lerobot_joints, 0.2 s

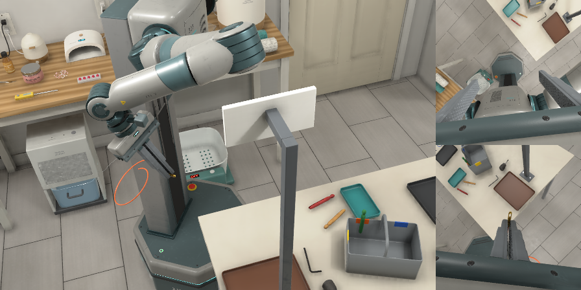R joints 119 22 76 137 74 99 -136, 229 -551 435, 45 10 -89, -33 -91 -26, 5. L joints 162 0 -109 63 -18 109 -116, 357 -68 851, 0 0 -100, 0 -100 0, 128. Torso joints 808. Camera 703 -1360 1350, -28 69 -67, 95 31 -7
{"right_j1.pos": 119.0, "right_j2.pos": 22.0, "right_j3.pos": 76.4, "right_j4.pos": 136.8, "right_j5.pos": 73.9, "right_j6.pos": 99.0, "right_j7.pos": -136.0, "right_grip.pos": 4, "left_j1.pos": 162.3, "left_j2.pos": -0.5, "left_j3.pos": -109.4, "left_j4.pos": 63.3, "left_j5.pos": -17.5, "left_j6.pos": 109.3, "left_j7.pos": -116.1, "left_grip.pos": 100, "t1.pos": 808.4}

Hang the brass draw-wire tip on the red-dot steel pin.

{"right_j1.pos": 120.4, "right_j2.pos": 20.6, "right_j3.pos": 72.8, "right_j4.pos": 135.4, "right_j5.pos": 70.9, "right_j6.pos": 100.6, "right_j7.pos": -134.0, "right_grip.pos": 0, "left_j1.pos": 162.3, "left_j2.pos": -0.3, "left_j3.pos": -109.4, "left_j4.pos": 63.9, "left_j5.pos": -17.5, "left_j6.pos": 108.9, "left_j7.pos": -116.0, "left_grip.pos": 100, "t1.pos": 784.5}
